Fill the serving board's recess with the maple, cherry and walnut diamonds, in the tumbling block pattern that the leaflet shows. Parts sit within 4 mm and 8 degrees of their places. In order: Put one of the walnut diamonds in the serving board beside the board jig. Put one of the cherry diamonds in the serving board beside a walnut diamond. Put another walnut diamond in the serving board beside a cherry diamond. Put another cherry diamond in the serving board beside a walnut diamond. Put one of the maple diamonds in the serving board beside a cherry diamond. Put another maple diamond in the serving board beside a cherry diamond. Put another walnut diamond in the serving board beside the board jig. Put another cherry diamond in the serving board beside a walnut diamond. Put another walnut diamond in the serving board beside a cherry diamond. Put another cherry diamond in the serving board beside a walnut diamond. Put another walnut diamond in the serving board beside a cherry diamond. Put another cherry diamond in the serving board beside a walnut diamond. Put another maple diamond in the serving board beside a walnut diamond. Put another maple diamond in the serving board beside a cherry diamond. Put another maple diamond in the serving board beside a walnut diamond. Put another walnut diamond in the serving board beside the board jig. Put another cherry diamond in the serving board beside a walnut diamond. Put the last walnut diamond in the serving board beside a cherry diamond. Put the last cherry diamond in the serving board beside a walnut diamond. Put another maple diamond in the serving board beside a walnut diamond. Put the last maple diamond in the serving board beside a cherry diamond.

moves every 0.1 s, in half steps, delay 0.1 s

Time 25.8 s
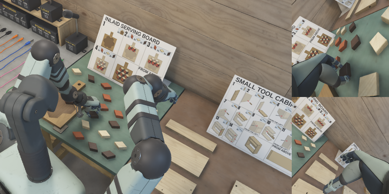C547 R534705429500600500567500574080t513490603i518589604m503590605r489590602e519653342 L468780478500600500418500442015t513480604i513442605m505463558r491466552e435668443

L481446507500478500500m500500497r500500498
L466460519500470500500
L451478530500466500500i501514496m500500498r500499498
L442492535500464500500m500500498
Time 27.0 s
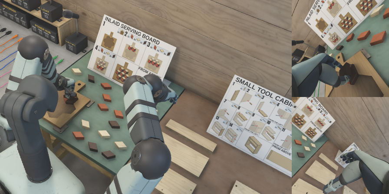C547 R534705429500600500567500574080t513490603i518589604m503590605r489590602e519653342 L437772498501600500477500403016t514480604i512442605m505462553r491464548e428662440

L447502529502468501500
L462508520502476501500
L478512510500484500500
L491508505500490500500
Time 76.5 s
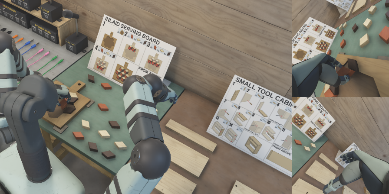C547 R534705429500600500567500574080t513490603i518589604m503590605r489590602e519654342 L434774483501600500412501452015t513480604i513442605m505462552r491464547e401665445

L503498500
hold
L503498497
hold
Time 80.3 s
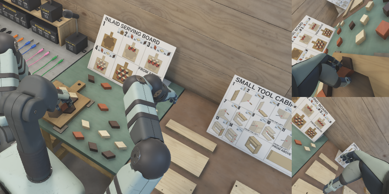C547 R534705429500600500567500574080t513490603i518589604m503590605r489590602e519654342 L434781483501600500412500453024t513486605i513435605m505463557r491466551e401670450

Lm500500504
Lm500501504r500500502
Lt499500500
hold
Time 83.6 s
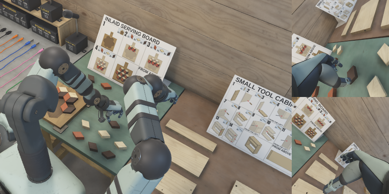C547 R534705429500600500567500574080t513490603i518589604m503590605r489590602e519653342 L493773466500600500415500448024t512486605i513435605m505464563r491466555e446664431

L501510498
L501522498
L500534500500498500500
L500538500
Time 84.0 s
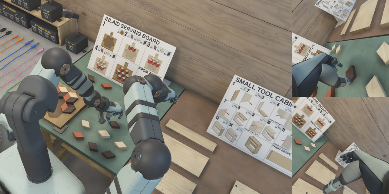C547 R534705429500600500567500574080t513490603i518589604m503590605r489590602e519653342 L493777466500600500415500447024t512486605i513435605m505464563r491466555e448667433

L500536497
L500528497
L498514499
hold
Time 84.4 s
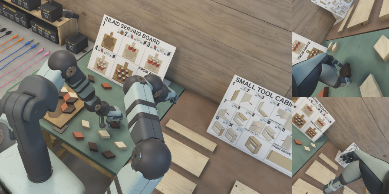C547 R534705429500600500567500574080t513490603i518589604m503590605r489590602e519653342 L493784466500600500415500447024t512486605i513435605m505464563r491466555e451671435

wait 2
Lt500496500i500503500
L500498497t500494500i500505500
hold
Lt500495500i500505500
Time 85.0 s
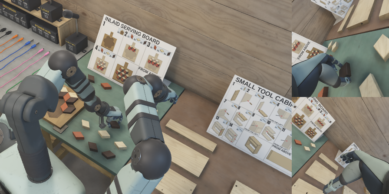C547 R534705429500600500567500574080t513490603i518589604m503590605r489590602e519653342 L493783466500600500415500447019t512483605i513439605m505464563r491466555e451671435

Lt500498499i500502500
Lt501493498i501507499m500500499r500500499
Lt501488497i501512497m500500497r500500498
Lt501486496i502514496
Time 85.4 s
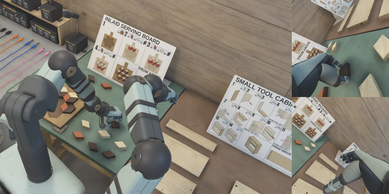C547 R534705429500600500567500574080t513490603i518589604m503590605r489590602e519653342 L493783466500600500415500447015t513480604i513440605m506464562r491466555e451671435

L498488499t501486497i502514496m500500497r500500498
L498472499m500500497r500500498
L489454501500492500500r500500498
L471442507500480500500m500500497r500500498
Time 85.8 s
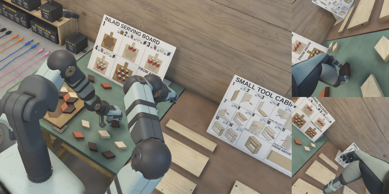C547 R534705429500600500567500574080t513490603i518589604m503590605r489590602e519653342 L493780466500600500415500447014t513480604i513442605m506464558r491466552e449667433

L446450515500470500500
L424472522500466500500m500500497r500499498
L410492529500464500500
L406500531500462500500
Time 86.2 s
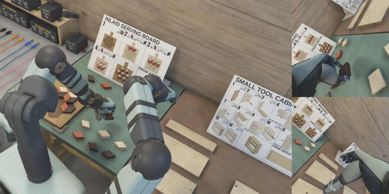C547 R534705428500600500567500574080t513490603i518589604m503590605r489590602e519653342 L481772470500600500429500430014t513480604i513442605m506464555r491466550e441661430

L406500528500462500500m500499498r500499498
L404498527500462500500
L407496527500464500500
L406498528500464500500
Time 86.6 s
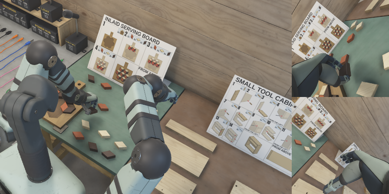C547 R534705429500600500567500574080t513490603i518589604m503590605r489590602e519653342 L461772477500600500451500413015t513480604i513442605m506463553r491465548e434659432

L406500528500462500500
L407498527502462501500
L410498526502464501500
L413498526500466500500
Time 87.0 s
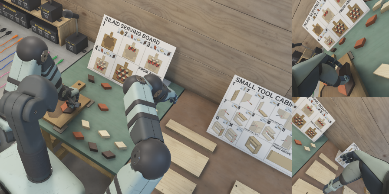C547 R534705429500600500567500574080t513490603i518589604m503590605r489590602e519654342 L442772483500600500476500403015t513480604i513442605m506463553r491465548e428658435

L427504522500470500500
L449510514500478500500
L472512505500486503500
L489506501
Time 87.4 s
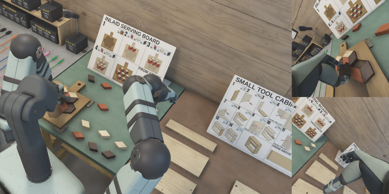C547 R534705429500600500567500574080t513490603i518589604m503590605r489590602e519654342 L428774488501600500495500400015t513480604i513442605m506463553r491465548e425660438

L498500499502498501500
hold
hold
L498500496
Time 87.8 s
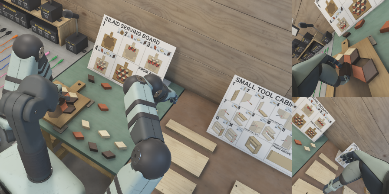C547 R534705429500600500567500574080t513490603i518589604m503590605r489590602e519653342 L427774488500600500497500400015t513480604i513442605m506463553r491465548e425660438

L498504493502500501500
L499506492
L500504494502498501500
L500504497
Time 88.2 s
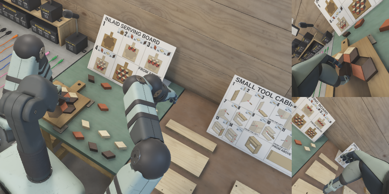C547 R534705429500600500567500574080t513490603i518589604m503590605r489590602e519654342 L427775487499600501497501400015t513480604i513442605m506463553r491465548e426661439

L500504497
L501506498
L501508498
L503510500
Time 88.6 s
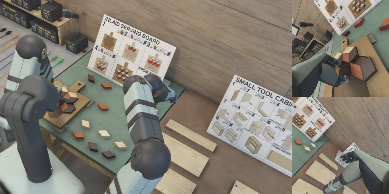C547 R534705429500600500567500574080t513490603i518589604m503590605r489590602e519653342 L427777487499600501498501400015t513480604i513442605m506463553r491465548e427662440

L500510500
L498510499
L500508497
L501506498
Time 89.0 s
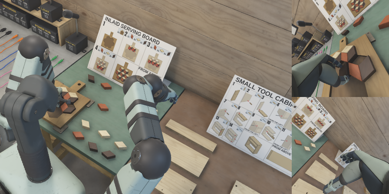C547 R534705429500600500567500574080t513490603i518589604m503590605r489590602e519653342 L427779488499600501498501400015t513480604i513442605m506463553r491465548e428664442

L501506498
L500506497
hold
hold
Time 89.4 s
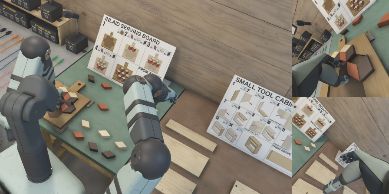C547 R534705429500600500567500574080t513490603i518589604m503590605r489590602e519653342 L427781488499600501498501400015t513480604i513442605m506463553r491465548e429665444

hold
Lt502486497m500499500r500499499
Lt502491498i501509498
Lt500498500i500502500m500501500r500501500
Lt500501500i500499500m500501500r500501501
hold
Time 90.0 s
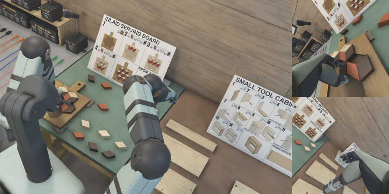C547 R534705429500600500567500574080t513490603i518589604m503590605r489590602e519653342 L427781488499600501498501400018t513481605i513440605m506463553r491465548e429665443

Lt500501500i500499500
Lt500501500
Lt500504500i500496500
hold
Lt500504500i500497500m500500501r500500501
Lm500500505r500501504
Lt500501500m500501507r500501505
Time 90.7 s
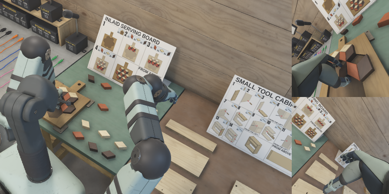C547 R534705429500600500567500574080t513490603i518589604m503590605r489590602e519653342 L427781488499600501498501400023t513485605i513436605m506463553r491465548e429665444

Lm500500507r500501505
Lm500500505r500500504
hold
hold
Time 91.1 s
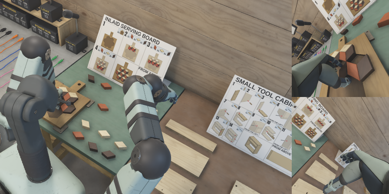C547 R534705429500600500567500574080t513490603i518589604m503590605r489590602e519653342 L427781488499600501498501400024t513486605i513436605m506464561r491466554e429665444

L501480498
L507460498m500500501
L533454499
L562462500
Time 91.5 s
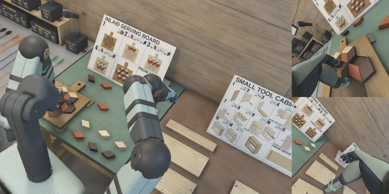C547 R534705429500600500567500574080t513490603i518589604m503590605r489590602e519653342 L429776488499600501498501400024t513486605i513436605m506464562r491466555e430661438

L592478502
L608494505
L613502506497500500500
L610502506
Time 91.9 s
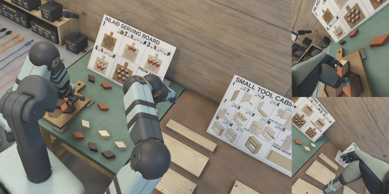C547 R534705429500600500567500574080t513490603i518589604m503590605r489590602e519654342 L448772489499600501498501400024t513486605i513436605m506464563r491466555e445663430

L608500505
L608500502
L610500503
L611500504e536532504
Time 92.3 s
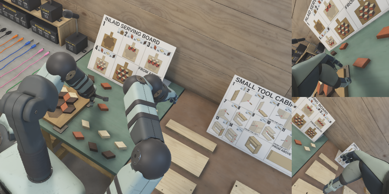C547 R534705429500600500567500574080t513490603i518589604m503590605r489590602e519653342 L472773490499600500499500400024t513486605i513436605m506464563r491466555e456668426

L610500506500498497500e532536509
L609502508e532542511
L605502505e534548513
L600500503e532550514
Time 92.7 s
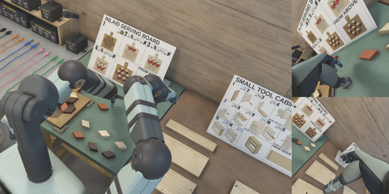C547 R534705429500600500567500574080t513490603i518589604m503590605r489590602e519653342 L495773491500600500500500400024t513486605i513436605m506464563r491466555e462676428

L578498503e525544513
L553498502e519536508
L526498501
hold
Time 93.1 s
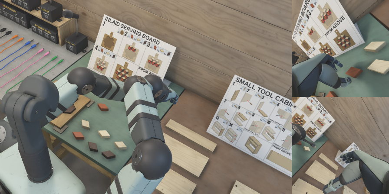C547 R535705429500600500567500574080t513490603i518589604m503590605r489590602e519654342 L510773492500600500500500400024t513486605i513436605m506464563r491466555e466683429

L498498499
hold
L498500499
L499510502
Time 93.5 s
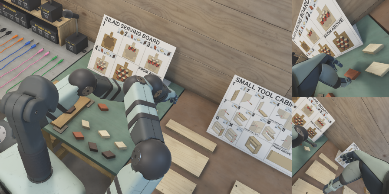C547 R534705429500600500567500574080t513490603i518589604m503590605r489590602e519654342 L511773492500600500500500400024t513486605i513436605m506464563r491466555e467683429

L499520502500498500500
L499532502
L499538502500496500500
L499534502
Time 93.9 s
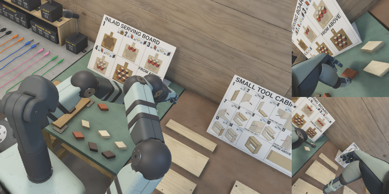C547 R534705429500600500567500574080t513490603i518589604m503590605r489590602e519654342 L511779492500600500502500400024t513486605i513436605m506464563r491466555e468688430

L498526499
hold
L498502499
hold
